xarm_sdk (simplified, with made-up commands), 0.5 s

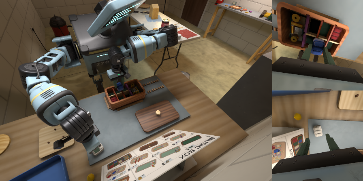R 654 -255 118, -1 0 -100, -96 -27 2, 54. L 374 -23 122, 0 1 -100, 7 -100 -1, 37. Base. Camera 880 -180 681, -57 31 -76, 45 89 3
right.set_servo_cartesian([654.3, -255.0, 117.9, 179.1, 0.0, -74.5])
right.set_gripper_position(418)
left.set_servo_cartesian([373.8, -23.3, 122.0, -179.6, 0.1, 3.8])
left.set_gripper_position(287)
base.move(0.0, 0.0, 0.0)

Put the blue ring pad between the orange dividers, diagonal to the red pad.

right.set_servo_cartesian([654.3, -254.7, 118.6, 179.2, 0.0, -74.5])
left.set_servo_cartesian([367.5, -38.0, 122.9, -179.6, 0.1, -0.2])
left.set_gripper_position(249)
